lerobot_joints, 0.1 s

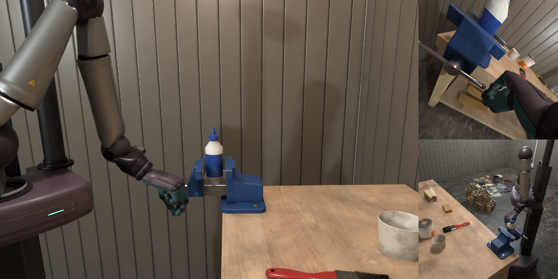R joints -78 37 12 133 -125 46 162, 156 389 24, 12 13 -98, 70 69 18, 0, tips 15 39 124, 23 48 125, 6 49 125, -10 40 63, -21 39 57. Torso joints 733. Camera 798 -53 393, -73 65 -22, 67 74 -3
{"j1.pos": -78.2, "j2.pos": 36.7, "j3.pos": 12.2, "j4.pos": 133.2, "j5.pos": -125.2, "j6.pos": 45.7, "j7.pos": 162.5, "grip.pos": 0, "thumb_x.pos": 14.6, "thumb_y.pos": 39.1, "thumb_z.pos": 124.4, "index_x.pos": 22.7, "index_y.pos": 47.6, "index_z.pos": 124.7, "middle_x.pos": 6.1, "middle_y.pos": 49.3, "middle_z.pos": 124.6, "ring_x.pos": -10.0, "ring_y.pos": 40.0, "ring_z.pos": 63.1, "little_x.pos": -21.0, "little_y.pos": 39.3, "little_z.pos": 56.9, "t1.pos": 732.8}

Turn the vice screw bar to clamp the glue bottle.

{"j1.pos": -81.5, "j2.pos": 37.4, "j3.pos": 13.3, "j4.pos": 129.5, "j5.pos": -118.8, "j6.pos": 45.6, "j7.pos": 158.2, "grip.pos": 0, "thumb_x.pos": 15.7, "thumb_y.pos": 43.9, "thumb_z.pos": 122.9, "index_x.pos": 23.3, "index_y.pos": 48.8, "index_z.pos": 125.1, "middle_x.pos": 6.0, "middle_y.pos": 48.6, "middle_z.pos": 124.5, "ring_x.pos": -9.9, "ring_y.pos": 41.0, "ring_z.pos": 61.1, "little_x.pos": -21.0, "little_y.pos": 40.3, "little_z.pos": 55.3, "t1.pos": 732.8}
